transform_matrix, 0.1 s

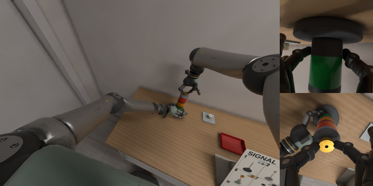R 706 -124 237, 1 -1 -100, 42 -91 1, 23, tips 0 -21 144, 23 79 145, 0 20 146, -23 89 140. L 701 -121 43, 60 -57 -55, 69 72 0, 51, tips 0 36 145, 23 -78 145, 0 -33 147, -23 -78 145. Base. Camera 135 25 777, 64 21 -74, 31 -95 0
right matrix: 0.908 0.419 0.010 0.706 0.419 -0.908 -0.006 -0.124 0.007 0.010 -1.000 0.237; gripper: 0.023; thumb: 0.000 -0.021 0.144; index: 0.023 0.079 0.145; middle: 0.000 0.020 0.146; ring: -0.023 0.089 0.140
left matrix: -0.399 0.691 0.602 0.701 0.384 0.723 -0.575 -0.121 -0.833 0.002 -0.554 0.043; gripper: 0.051; thumb: 0.000 0.036 0.145; index: 0.023 -0.078 0.145; middle: 0.000 -0.033 0.147; ring: -0.023 -0.078 0.145
base: 0.000 0.000 0.000

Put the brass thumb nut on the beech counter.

right matrix: 0.786 0.619 0.010 0.704 0.619 -0.786 -0.002 -0.125 0.006 0.008 -1.000 0.241; gripper: 0.008; thumb: 0.000 -0.003 0.137; middle: 0.000 -0.007 0.134; ring: -0.023 0.090 0.140
left matrix: -0.398 0.692 0.603 0.701 0.385 0.722 -0.575 -0.120 -0.833 0.004 -0.553 0.044; gripper: 0.036; thumb: 0.000 0.015 0.140; middle: 0.000 -0.001 0.135; ring: -0.023 -0.077 0.145
